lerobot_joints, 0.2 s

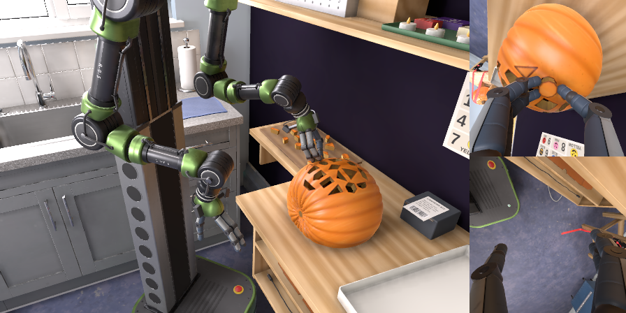R joints -7 -31 117 5 -107 16, 257 -203 67, 31 -6 -95, 94 -14 31, 126, tips 0 -75 146, 12 74 147, -12 74 147. L joints -18 -21 126 -32 -84 -70, 428 154 194, 48 -28 -83, 15 96 -23, 24, tips 0 23 145, 12 -19 146, -12 -17 146. Torso joints 815. Base. Camera 626 -830 778, -39 76 -52, 90 45 -1
{"right_j1.pos": -6.8, "right_j2.pos": -31.2, "right_j3.pos": 116.5, "right_j4.pos": 5.2, "right_j5.pos": -106.6, "right_j6.pos": 16.3, "right_grip.pos": 100, "right_thumb_x.pos": 0.0, "right_thumb_y.pos": -74.9, "right_thumb_z.pos": 145.6, "right_index_x.pos": 11.5, "right_index_y.pos": 73.7, "right_index_z.pos": 146.7, "right_middle_x.pos": -11.5, "right_middle_y.pos": 73.7, "right_middle_z.pos": 146.7, "left_j1.pos": -17.6, "left_j2.pos": -20.9, "left_j3.pos": 126.1, "left_j4.pos": -32.0, "left_j5.pos": -84.0, "left_j6.pos": -69.5, "left_grip.pos": 19, "left_thumb_x.pos": 0.0, "left_thumb_y.pos": 23.3, "left_thumb_z.pos": 145.4, "left_index_x.pos": 11.5, "left_index_y.pos": -18.5, "left_index_z.pos": 145.8, "left_middle_x.pos": -11.5, "left_middle_y.pos": -17.4, "left_middle_z.pos": 146.2, "t1.pos": 814.8, "forward.pos": 0.0, "left.pos": 0.0, "turn_left.pos": 0.0}

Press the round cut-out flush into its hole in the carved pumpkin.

{"right_j1.pos": -6.7, "right_j2.pos": -31.1, "right_j3.pos": 116.5, "right_j4.pos": 5.2, "right_j5.pos": -106.7, "right_j6.pos": 16.2, "right_grip.pos": 100, "right_thumb_x.pos": 0.0, "right_thumb_y.pos": -74.8, "right_thumb_z.pos": 145.6, "right_index_x.pos": 11.5, "right_index_y.pos": 73.6, "right_index_z.pos": 146.8, "right_middle_x.pos": -11.5, "right_middle_y.pos": 73.6, "right_middle_z.pos": 146.8, "left_j1.pos": -17.7, "left_j2.pos": -20.8, "left_j3.pos": 125.9, "left_j4.pos": -32.1, "left_j5.pos": -84.1, "left_j6.pos": -69.4, "left_grip.pos": 25, "left_thumb_x.pos": 0.0, "left_thumb_y.pos": 26.3, "left_thumb_z.pos": 145.4, "left_index_x.pos": 11.5, "left_index_y.pos": -23.5, "left_index_z.pos": 146.8, "left_middle_x.pos": -11.5, "left_middle_y.pos": -22.4, "left_middle_z.pos": 147.2, "t1.pos": 814.8, "forward.pos": 0.0, "left.pos": -0.1, "turn_left.pos": 0.0}
